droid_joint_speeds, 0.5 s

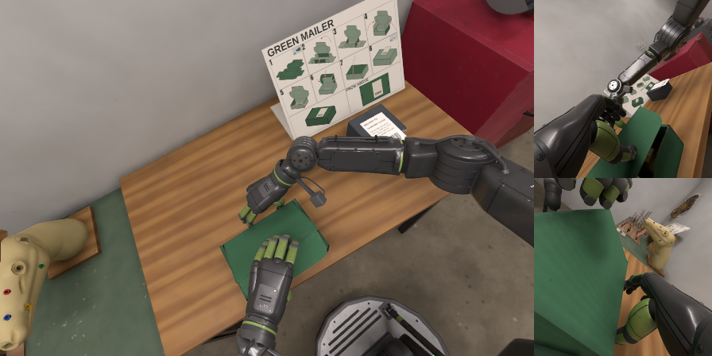R joints 65 18 -73 65 99 -51 -49, 553 31 56, 3 17 -98, 16 97 18, 76, tips 13 2 124, 23 93 125, 6 93 125, -10 41 63, -22 40 57. L joints 81 61 -110 134 -23 -25 97, 399 54 163, 37 -48 -79, -50 62 -61, 56, tips 15 -11 124, 21 -82 125, 4 -82 125, -13 -83 121, -28 -85 109. Torso joints 424. Base. Camera 291 74 729, 46 -15 -88, -58 -80 -17

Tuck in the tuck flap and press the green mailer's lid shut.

[0.00, 0.00, 0.00, 0.00, 0.00, 0.00, 0.00, 0.19, 0.000, 0.000, 0.000, 0.000, 0.000, 0.000, 0.000, 0.000, 0.000, 0.000, 0.000, 0.003, 0.000, 0.000, 0.002, 0.11, -0.23, -0.12, -0.14, 0.36, -0.27, -0.13, 0.42, 0.000, 0.000, 0.000, 0.000, 0.000, 0.000, 0.000, 0.000, 0.000, 0.000, 0.000, 0.000, 0.000, 0.000, 0.000, 0.000, 0.000, 0.000, 0.000]
